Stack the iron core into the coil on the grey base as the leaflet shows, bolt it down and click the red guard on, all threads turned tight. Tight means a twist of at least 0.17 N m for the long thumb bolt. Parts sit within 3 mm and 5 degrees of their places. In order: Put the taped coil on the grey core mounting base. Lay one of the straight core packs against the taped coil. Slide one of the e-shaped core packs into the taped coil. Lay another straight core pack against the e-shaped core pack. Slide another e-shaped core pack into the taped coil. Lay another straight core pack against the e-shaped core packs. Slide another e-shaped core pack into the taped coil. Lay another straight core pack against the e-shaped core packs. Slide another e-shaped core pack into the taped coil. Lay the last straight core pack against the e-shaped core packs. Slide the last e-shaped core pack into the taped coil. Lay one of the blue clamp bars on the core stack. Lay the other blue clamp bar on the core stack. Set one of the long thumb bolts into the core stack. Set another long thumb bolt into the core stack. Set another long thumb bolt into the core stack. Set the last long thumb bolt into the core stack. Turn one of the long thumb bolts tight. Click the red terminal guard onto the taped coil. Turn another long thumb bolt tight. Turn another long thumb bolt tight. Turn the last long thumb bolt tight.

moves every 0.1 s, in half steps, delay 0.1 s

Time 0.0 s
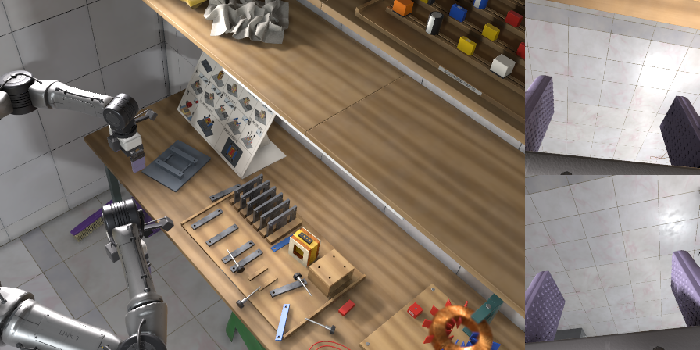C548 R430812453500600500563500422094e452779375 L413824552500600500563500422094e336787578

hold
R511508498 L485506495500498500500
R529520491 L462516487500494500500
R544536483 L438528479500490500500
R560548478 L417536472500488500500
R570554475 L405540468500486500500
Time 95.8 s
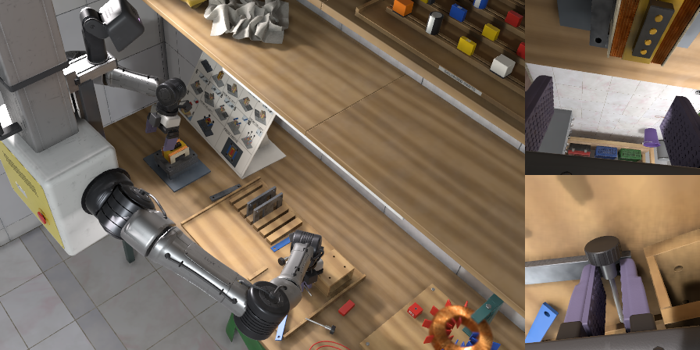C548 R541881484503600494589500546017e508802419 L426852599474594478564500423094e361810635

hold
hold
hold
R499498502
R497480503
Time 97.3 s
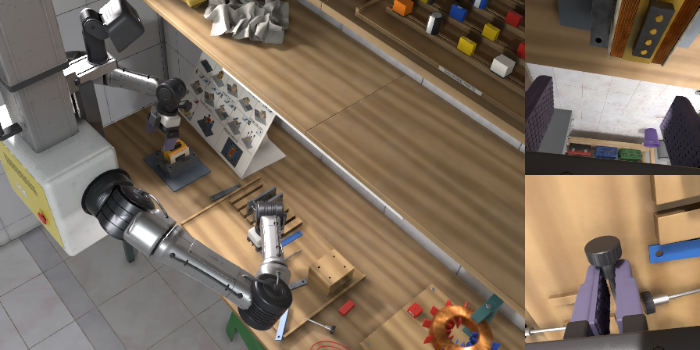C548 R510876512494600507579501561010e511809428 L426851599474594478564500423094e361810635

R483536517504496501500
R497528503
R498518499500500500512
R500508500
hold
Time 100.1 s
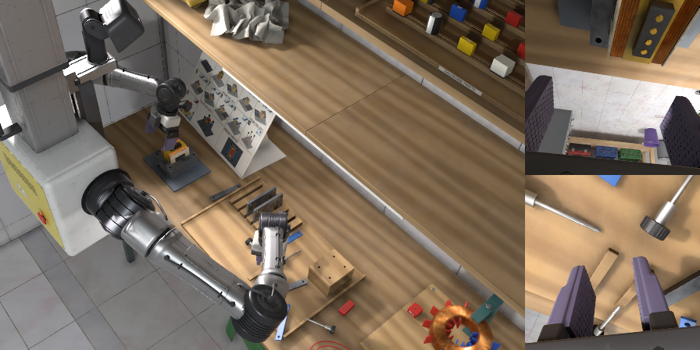C548 R515874498496600505597505478036e507805418 L426852599474594478564500423094e361810635

R515500474496536499500
R512500475498536499500
R512502475498536499500
R514502476497536501500
R514500476497536501500
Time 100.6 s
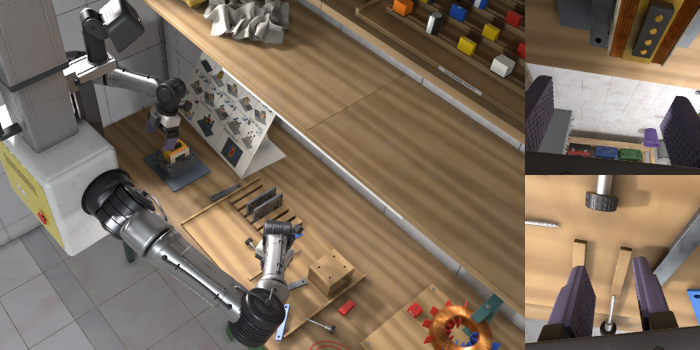C548 R519874491498600503584504446036e506802414 L426852599474594478564500423094e361810636

R514500476496536499500
R512502475496536499500
R513502477498536499500
R513502477498536499500
R513502477498534499500
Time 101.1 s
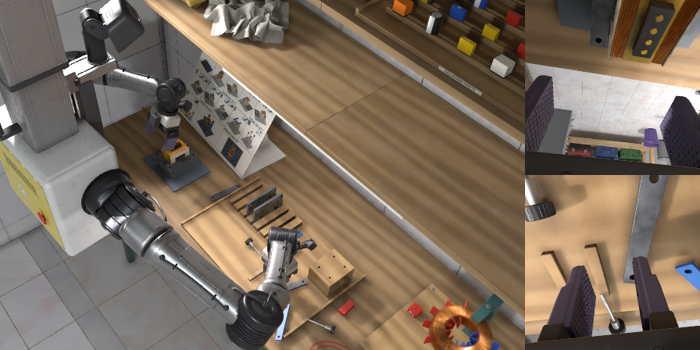C548 R522874485499600501561502421036e505799411 L426852599474594478564500423094e361810635

R511500478498530499500
R509500484498524499500
R506500490498518499500
hold
hold
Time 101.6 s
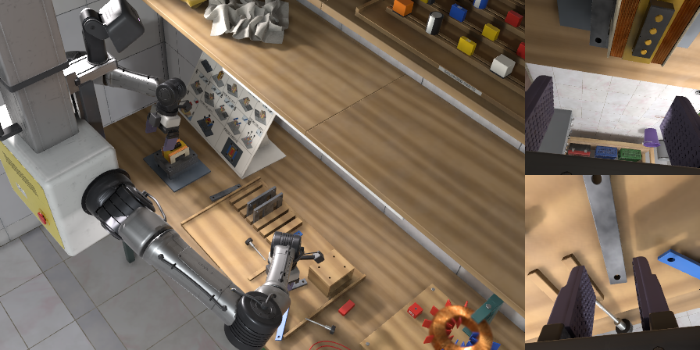C548 R525874480500600500541500409036e504796408 L426852599474594478564500423094e361810635

hold
R504516501
R506530502500502500500
R503534503e503514510
R501530503
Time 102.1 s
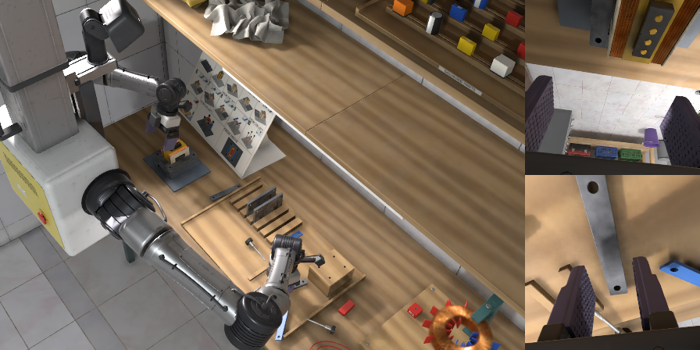C548 R526879481500600500540500408036e504798409 L426852599474594478564500423094e361810635

R500524500
R498518499
R501510498
hold
R500500500
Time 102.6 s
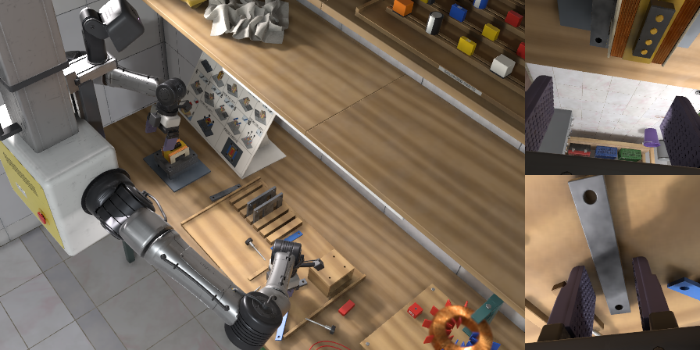C548 R526884481500600500540500408036e504801411 L426852599474594478564500423094e361810635

R500500500500500500464
hold
hold
hold
hold
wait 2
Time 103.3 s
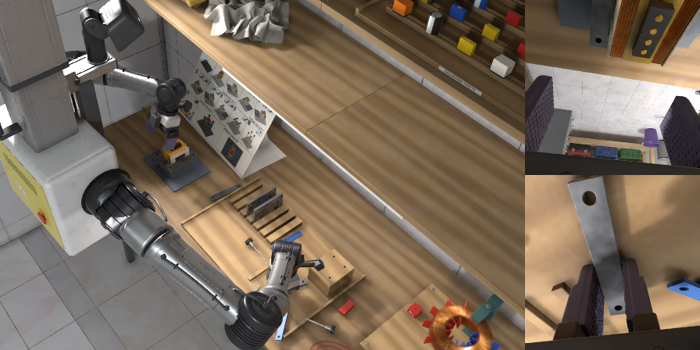C548 R526884481500600500540500408019e504801411 L426852599474594478564500423094e361810635

hold
R500496500
R498476499
R499454502
R498446506501498498500
R488448514
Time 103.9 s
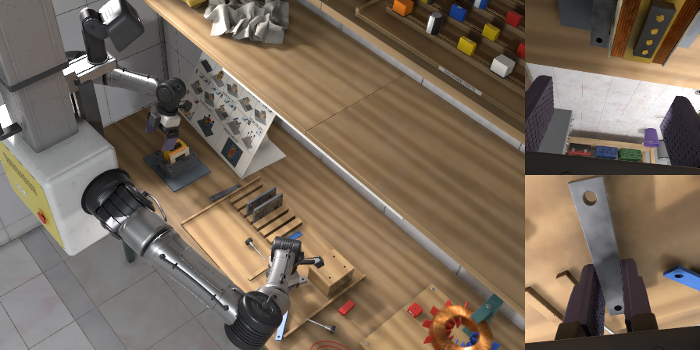C548 R525879481500600500540500408018e504798410 L426852599474594478564500423094e361810635

R464464535500494500500
R444482559499490502500
R432494574500488500500
R428500577500488500500
R427504574500488500500
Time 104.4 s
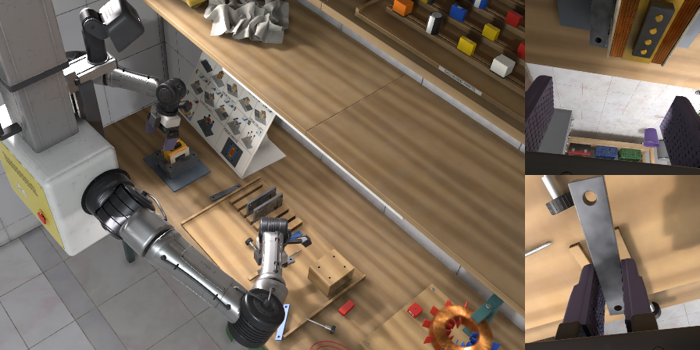C548 R514871492500600500546500411018e506802414 L426852599474594478564500423094e361810635

R429506575502490501500e511556565
R429508575502490501500
R430510573500488500500
R427512574500488500500
R428516572500488500500
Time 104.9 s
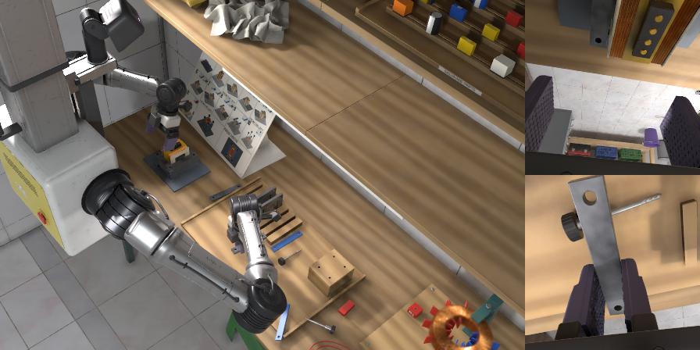C548 R495873512500600500556500417018e508818432 L426852599474594478564500423094e361810635

R436524563500488500500
R450528549500488500500
R471534529
R489534511
R497526501
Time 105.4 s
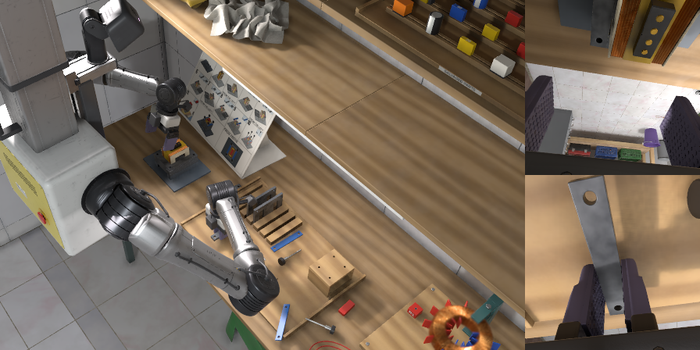C548 R480880527500600500563500423018e504832449 L426851599474594478564500423094e361810635

R500516500502500501512
hold
hold
R501500498
hold
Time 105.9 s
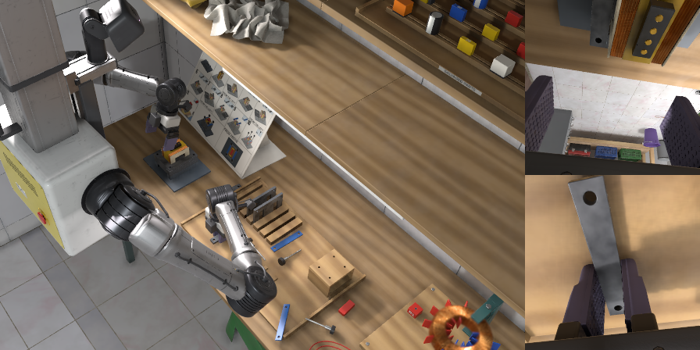C548 R479884528500600500564500423022e503833449 L426852599474594478564500423094e361810635

hold
hold
hold
R501478498 L520502489503500497460
R504454495 L544506477504500495460
R519442475 L568508465506500491460
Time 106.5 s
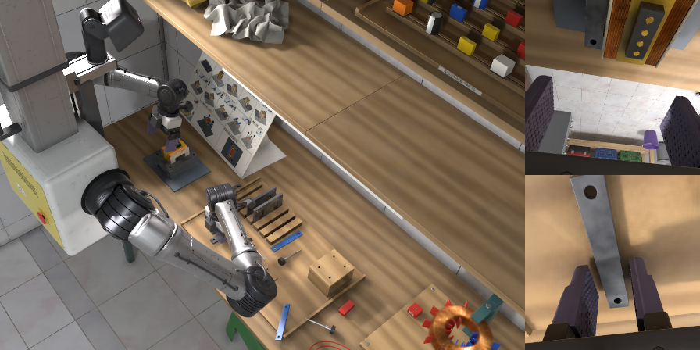C548 R479880527500600501563501423030e503832449 L428852597475595479564500423094e362810635

R531440456498500499506 L580510457508500490500
R542442439e525438439 L586512453508500490460
R547444432 L588512451509500488460
R551444428 L590512452509500488460
R549446427 L588512451509500489466
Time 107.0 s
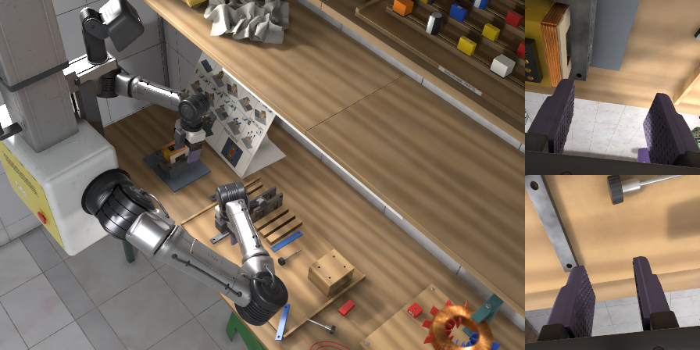C548 R489864513500600500563500423036e509819436 L451855585483598486564500423057e383814628

R548450429 L588512451509500489500e580498457
R543456435 L588512453509500489500
R535466451 L590512454509500489500
R524476467 L588514453509500489500
R511488483 L583514456509500489500
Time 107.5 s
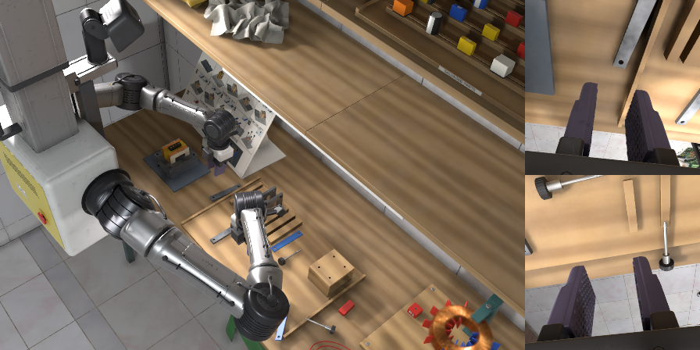C548 R501853497500600500563500423036e508800417 L475858572493600494564500423028e404814615

L574512461508500490500
L557510471506500491500
R500500500 L541506480505500493500
L519504490
hold
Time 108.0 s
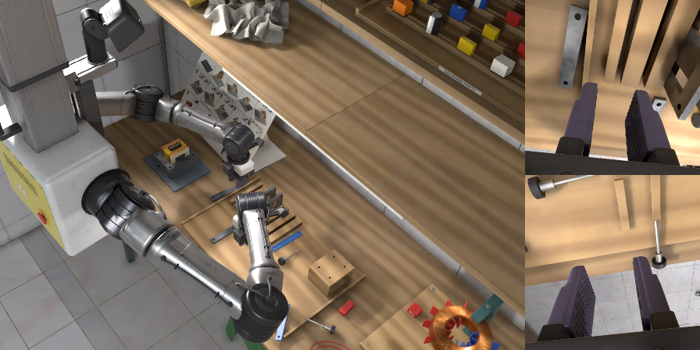C548 R501852495500600500563500423036e507797414 L491861564500600500564500423028e418814601

L499500502
hold
L505500498
L522500489
L540500481
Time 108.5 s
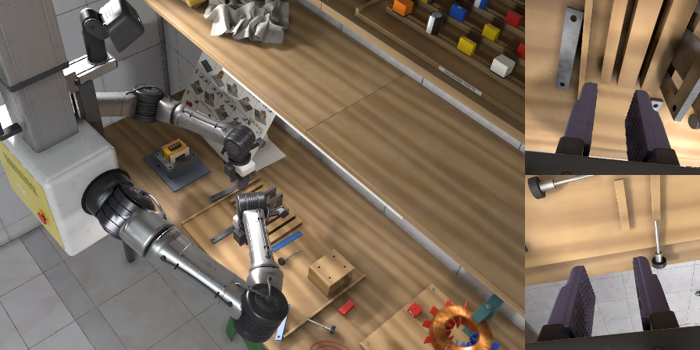C548 R501852495500600500563500423036e507797414 L492861564500600500564500423028e419813600

L556500473e542480448
L565500468
L562502469
L549510474
L528522485
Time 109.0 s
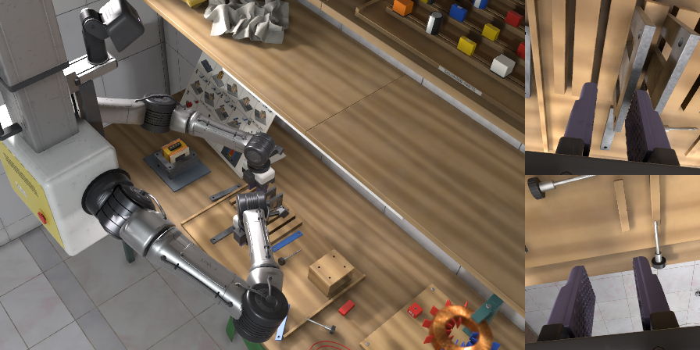C548 R502852495500600500563500423036e507797414 L508862556499600500564500423028e430809585

L509532495
L500530500
L499522502
hold
L500504500
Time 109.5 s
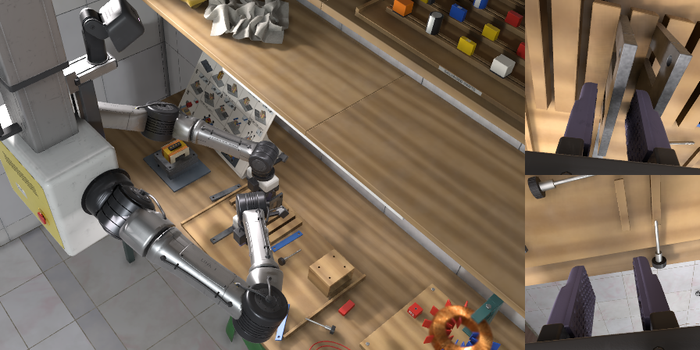C548 R501852495500600500563500423036e507797414 L510868555500600500564500423028e432810578

hold
L500502500500500500472
hold
L500500500
hold
hold
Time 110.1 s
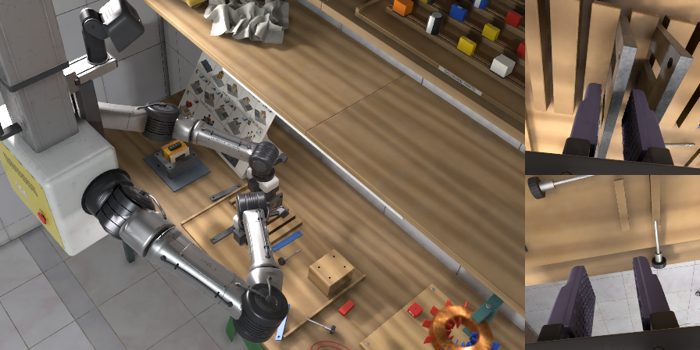C548 R502852495500600500563500423036e507797414 L510869555500600500564500423017e432811578

hold
hold
hold
R491508507 L500486500
R474520522 L499464502498500499500
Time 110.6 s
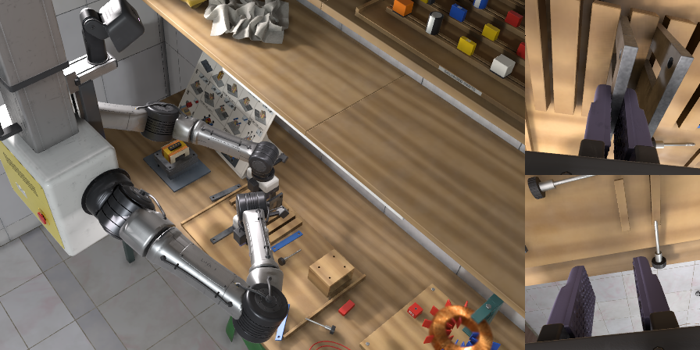C548 R501852495500600500563500423036e507797414 L510869555500600500564500423008e432811578

R456532540 L486450514493500495500
R442542554 L462452534484500487500e452508597
R430552560 L440464553478500480500e423522622
R425556563 L425472563474500479500e402532620
R427554557 L423476564471500480500e392534608
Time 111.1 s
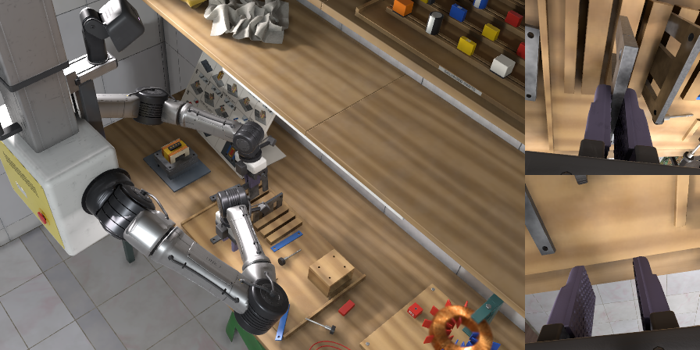C548 R487863508500600500563500423036e508812427 L500858563511599488563484424008e423812596

R433550555 L422478566474500479500
R443542546 L421480567476500480500
R456532534 L419482567475500481500
R475520520502498501500 L422484566473500481500
R491508507 L422484566474500479500
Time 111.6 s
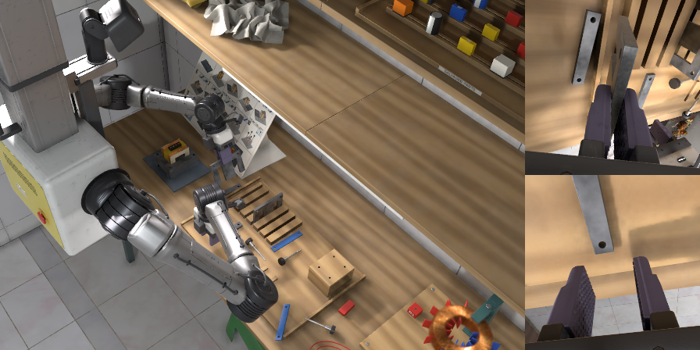C548 R471874520500600500564500423036e504830444 L479853581529589465557455432008e392820620

L421484567476500480500
L420484569478500480500e380500531
L420486569478500480500
L420488569476500480500
L419490567473500481500
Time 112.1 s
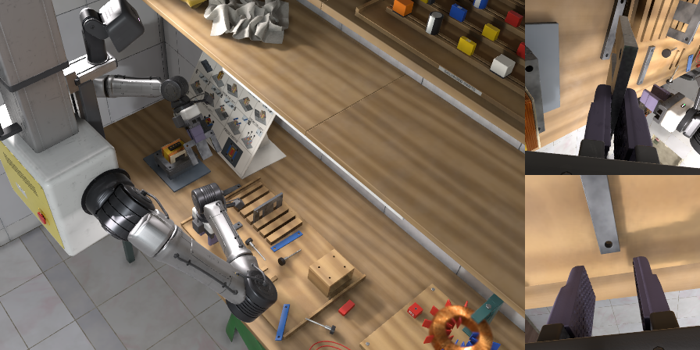C548 R471875520500600500564500423036e503832445 L457849599545572447546431444008e358823629

L419492567475500481500
L419498567476500480500
L419506567473500476500
L423516562472500478500
L429528553470500477500
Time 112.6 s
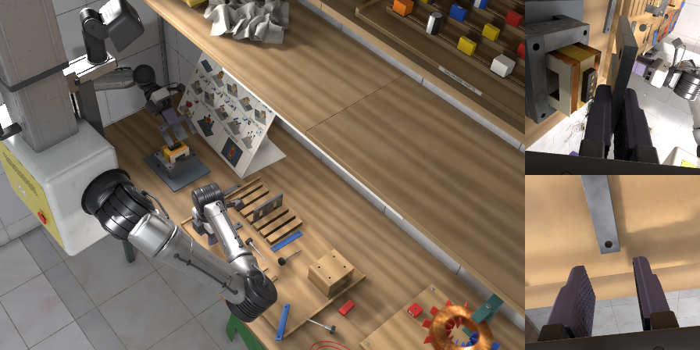C548 R471875520500600500564501423036e503832445 L434849617557547432530412464008e331823627

L439538538471500475500
L452550524471500475500
L466554510472500478500
L481550499474500479500
L493542491479500483500
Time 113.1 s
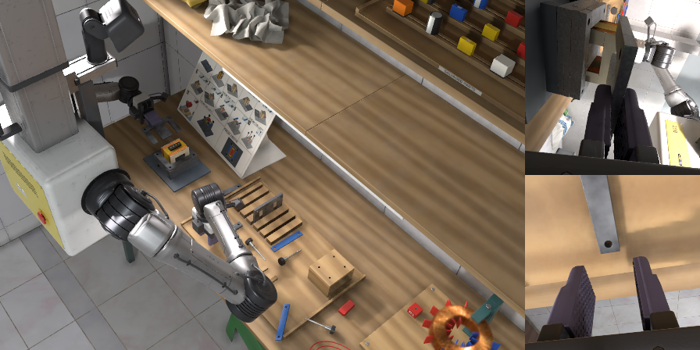C548 R471875520500600500564500423036e503832445 L420861625564515424509401489008e324832619

L503534486487502490500
L511526483493502495500
L516520483e514512493
L512512486498500499500e508506497
L505504493e504502500
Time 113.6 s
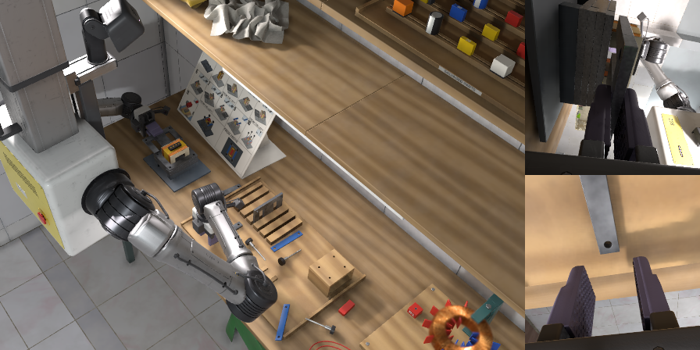C548 R471875520500600500564500423036e503832445 L422869621564504423502400497008e328839614

L501500498
hold
hold
R503514503500502500500
R504530506
R502534505
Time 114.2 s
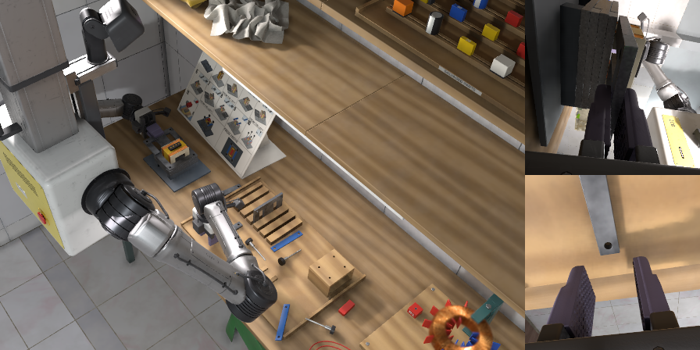C548 R471876521500600500564500423036e503832445 L422869620564504423502400497008e329839614

R501530503
R500524500
R500518500
R499510502
hold
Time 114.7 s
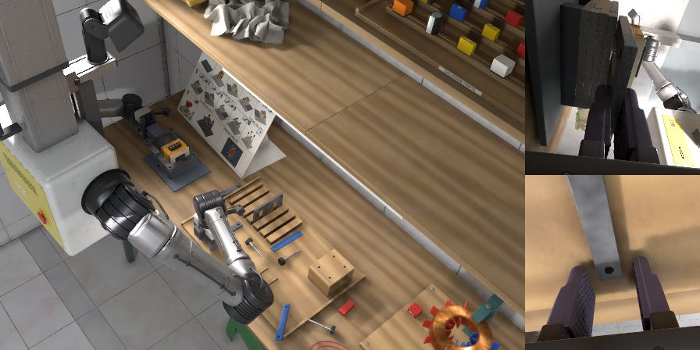C548 R471883521500600500563500423036e501834445 L422869620564504423503400497008e329839614

hold
R500500500500500500464
hold
hold
hold
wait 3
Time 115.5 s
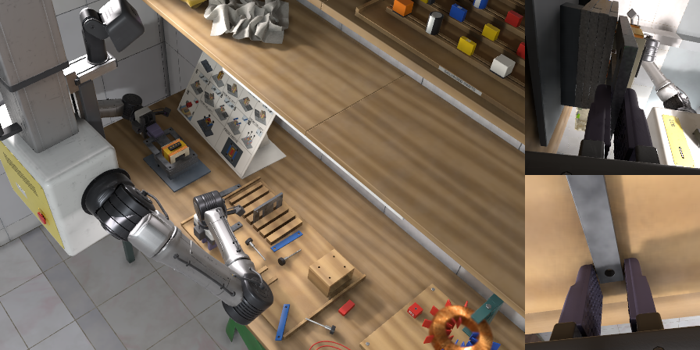C548 R471884521500600500563500423019e501834445 L422869620564504423503400497008e329839614

hold
R499496502
R494480509e507494514
R487464521
R471458545
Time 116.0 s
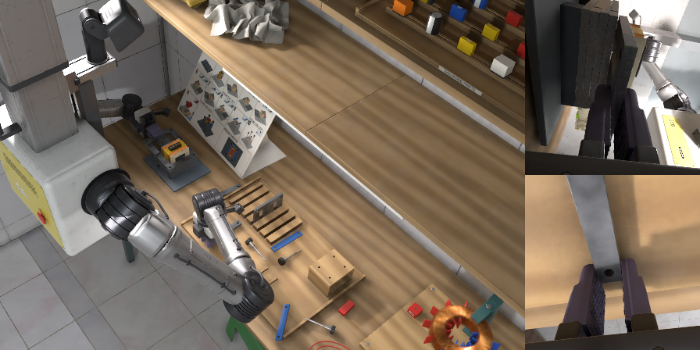C548 R470881522500600500563500423018e501834446 L422869620564504423503400497008e329839614

R454458566
R445462579
R443468583e489514614
R442472585e505486623
R445472583e503472622
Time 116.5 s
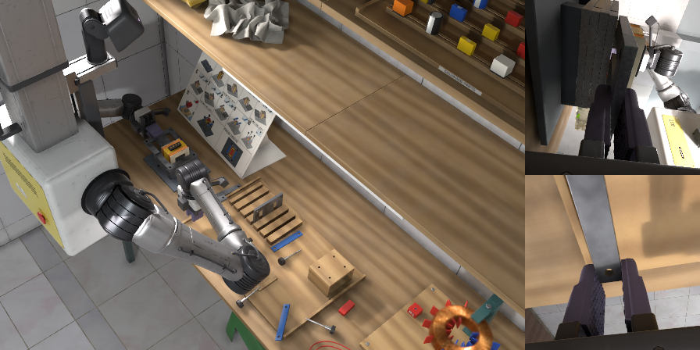C548 R457871541500600500563500423018e499839469 L422869620564504423503400497008e329839614

R443474583e496466617
R440476584e488462616
R440476584e478464610
R443476583e464474600
R445478577
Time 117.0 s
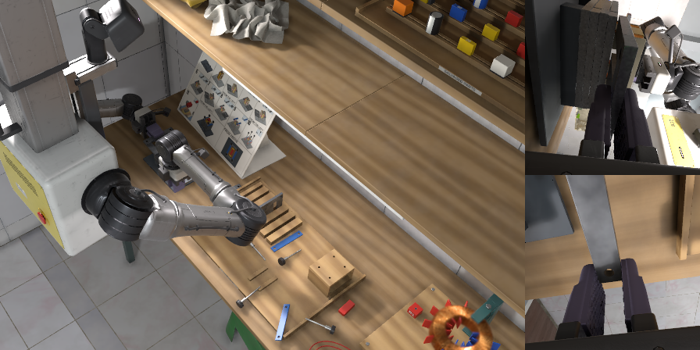C548 R441864564500600500563500423018e496830501 L422869620564504423502400497008e329839614

R448480570
R461484555501498498500
R473488541e478480543
R487494521e495482524
R498498506502500501500e502492505
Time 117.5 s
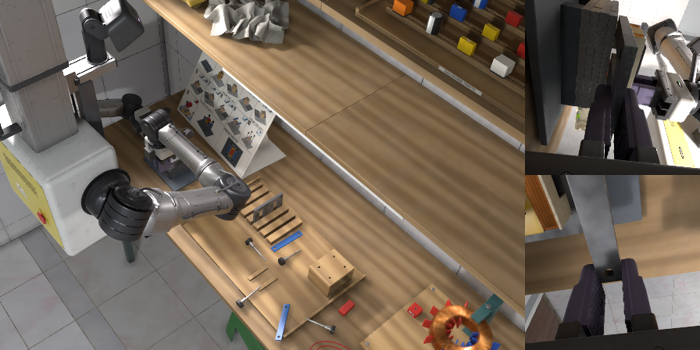C548 R430860579501600500564499423018e486826520 L422869621564504423503400497008e328839614

hold
hold
R506518513
R512536524
R511540526
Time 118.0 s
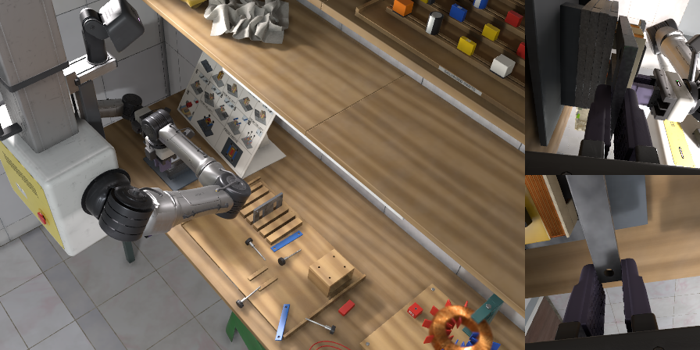C548 R431863581500600500564500423018e486825520 L422869620564504423503400497008e328839614

R508534523
R502524516
R499516508500498500500
R498508506
R499504504500498500510
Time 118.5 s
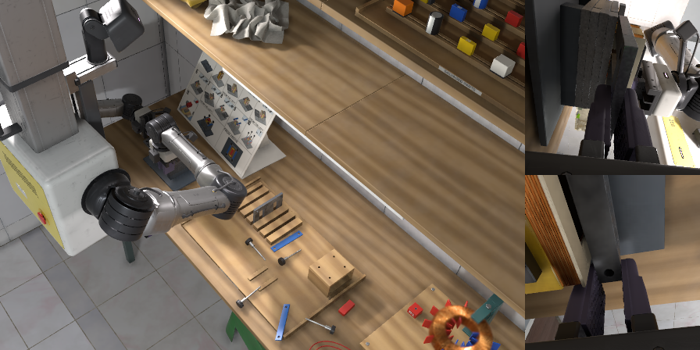C548 R432871585500600500565500424018e483827521 L422869620564504423503400497008e328839614

R499502502500500500509
hold
hold
R499500502
hold
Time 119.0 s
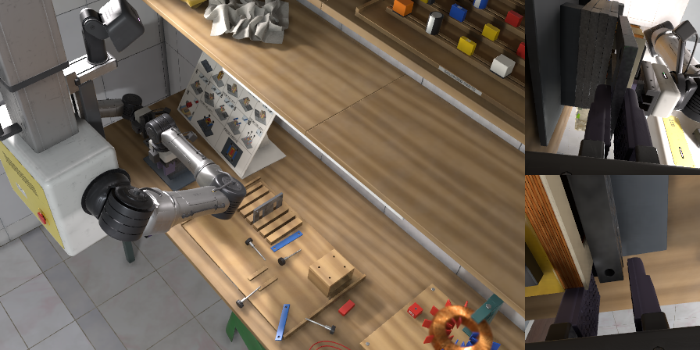C548 R431871585500600500565500424028e482828521 L422869620564504423503400497008e328839614

R500496500
R500478500
R502458501
R500444506496500505500
R497442514491500511540
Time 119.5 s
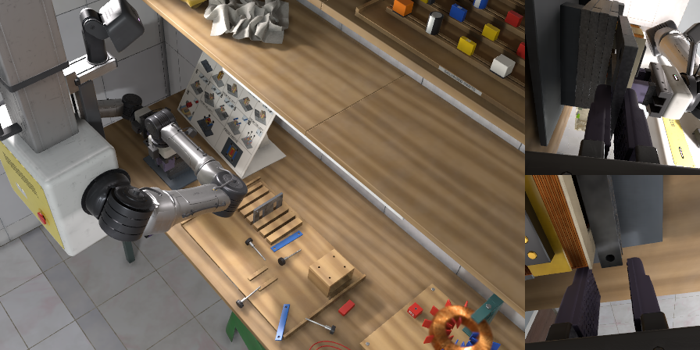C548 R431865585499600499565500424027e483826522 L422869620564504423503400497008e328839614

R492448525484500517540
R488458534480500522540e481474536
R488470536480500524540e483468536
R490480535482502523540e485466533
R493488527487502516540e483476526
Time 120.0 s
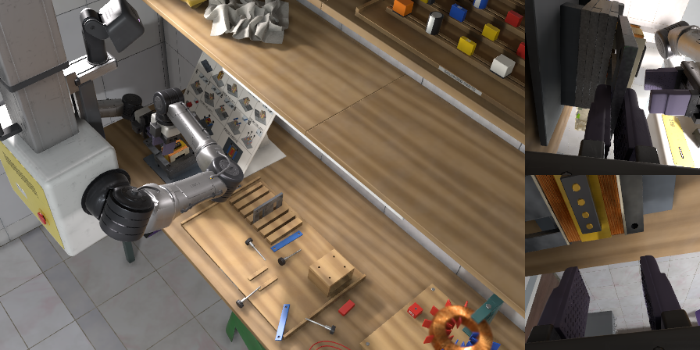C548 R429853593481597484565500424051e480819530 L422869621564504423503400497008e328839614

R494494519491500511538
R496498509
hold
hold
hold
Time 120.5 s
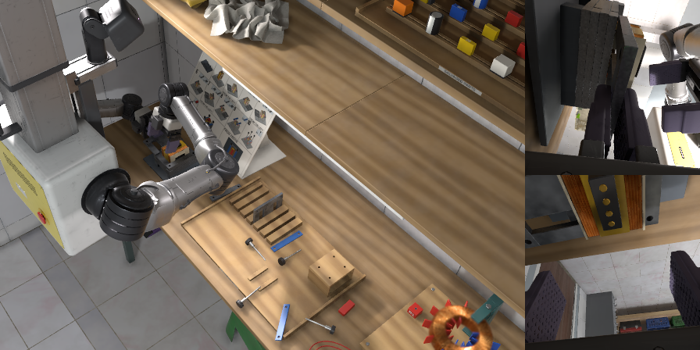C548 R428852596474594478564500423094e477816534 L422869620564504423503400497008e329839614

L503496499499500497500
L505496498
L508498497
L507498494
L507498494
